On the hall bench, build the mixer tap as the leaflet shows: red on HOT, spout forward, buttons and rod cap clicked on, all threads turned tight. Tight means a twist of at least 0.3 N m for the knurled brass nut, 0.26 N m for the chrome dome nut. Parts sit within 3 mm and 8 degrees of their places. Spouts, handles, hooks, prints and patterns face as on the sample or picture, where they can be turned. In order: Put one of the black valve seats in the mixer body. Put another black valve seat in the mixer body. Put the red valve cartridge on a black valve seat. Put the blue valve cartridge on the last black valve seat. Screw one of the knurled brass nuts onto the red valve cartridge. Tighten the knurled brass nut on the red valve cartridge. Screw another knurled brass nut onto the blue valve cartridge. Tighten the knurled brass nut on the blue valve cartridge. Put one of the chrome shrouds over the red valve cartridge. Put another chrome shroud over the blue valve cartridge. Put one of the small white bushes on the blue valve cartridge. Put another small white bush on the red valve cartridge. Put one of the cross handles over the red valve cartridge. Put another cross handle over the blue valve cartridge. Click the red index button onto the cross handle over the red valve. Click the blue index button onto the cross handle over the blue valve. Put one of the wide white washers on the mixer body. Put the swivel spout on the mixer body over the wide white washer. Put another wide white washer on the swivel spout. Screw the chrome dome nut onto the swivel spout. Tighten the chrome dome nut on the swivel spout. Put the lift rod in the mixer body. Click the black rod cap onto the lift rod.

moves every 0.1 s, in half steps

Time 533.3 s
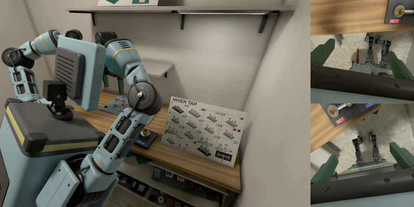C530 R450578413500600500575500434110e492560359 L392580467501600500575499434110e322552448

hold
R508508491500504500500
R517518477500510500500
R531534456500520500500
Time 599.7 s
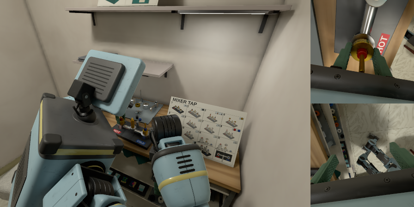C530 R507622333500600500470500404110e517598263 L443656455501600501448501415044e383614501

hold
hold
L500500500500500500511
hold
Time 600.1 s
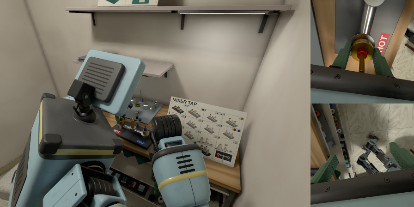C530 R507622333500600500470500404110e517598263 L443656455501600501447501415046e383614501

hold
hold
L500500500500484500500
L500500500500456500500e502494499
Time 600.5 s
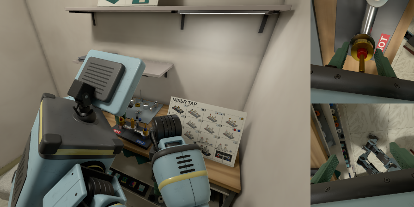C530 R507622333500600500470500404110e517598263 L443656455501600501455501411055e383614501

L500500500500428500500
L500500500500406500500
L500500500500394500500e500492500
L500500500500390500500
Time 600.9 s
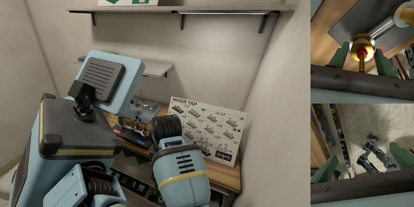C530 R507622333500600500470500404110e518598263 L443656455500600501513501401055e383613501

L500500500499390498500
L500500500499390498500e494492499
L500500500500388500500
L500500500500388500500
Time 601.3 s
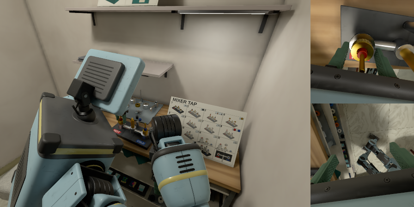C530 R507622333500600500470500404110e517597262 L443656455500600501587501451055e382611501

L500502500500390500500
Re499500498 L500500500500390500500e497492499
L500498500500390500500
L500498500499390498500
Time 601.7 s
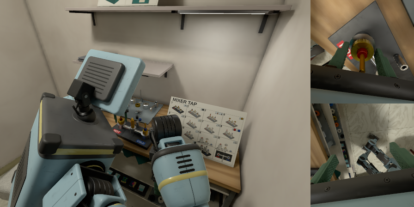C530 R507622333500600500470500404110e517597262 L443656455499600501595500530055e382610501

L500500500499390498500e498496501
L500500500500388500500
Re499500498 L500500500500388500500e499490498
L500500500500390500500
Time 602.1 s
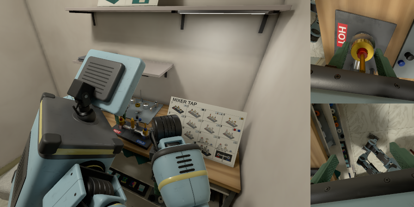C530 R507622333500600500470500404110e517597262 L443656455500600500543500590055e382609501

L500500500500390500500
L500500500500390500500
L500500500500390500500e499492498
L500500500500390500500
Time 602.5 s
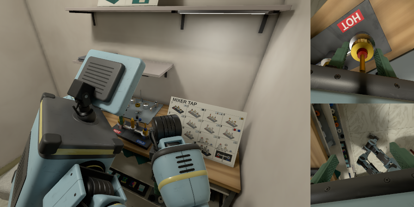C530 R507622333500600500470500404110e517597262 L443656455500600500463500593055e381609501

L500500500500388500500
L500502500500388500500e497492499
L500500500500390500500
L500498500500390500500
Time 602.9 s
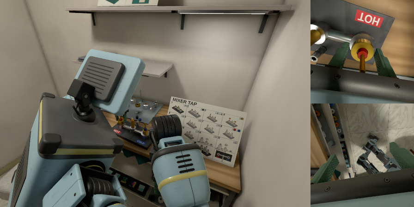C530 R507622333500600500470500404110e517597262 L443656455500600500407500537055e381607501

L500500500500390500500
L500500500500390500500e499490498
L500500500500398500500
L502500499500414500500
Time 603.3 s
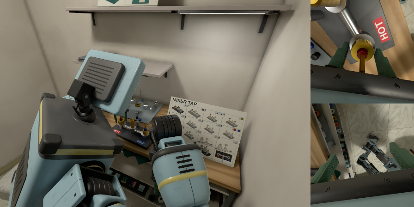C530 R507622333500600500470500404110e517597262 L443656455500600501408501461055e381606501

L500500500500440500500
L500500500500472500500
hold
hold
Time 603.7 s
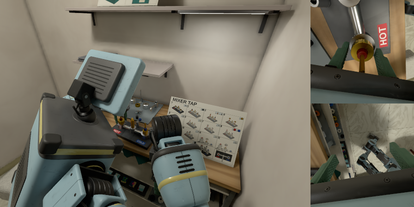C530 R507622333500600500470500404110e517597262 L443656455500600501417501444055e381606501

L500500500500502500483
hold
hold
hold
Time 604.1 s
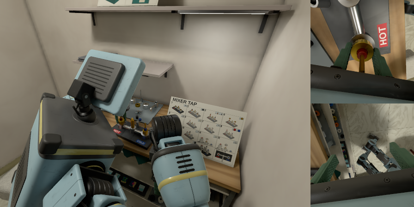C530 R507622333500600500470500404110e517597262 L443656455500600501417501444043e381606501

L500500500500514500500
L500500500500540500493
L500500500500568500500e502500499
L500500500500590500500
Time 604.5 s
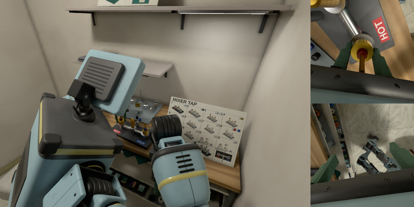C530 R507622333500600500470500404110e517597262 L443656455500600500403501478043e381606501

L500500500500602500500
L500500500500606500500e500502500
L500500500500606500500
L500500500500606500500
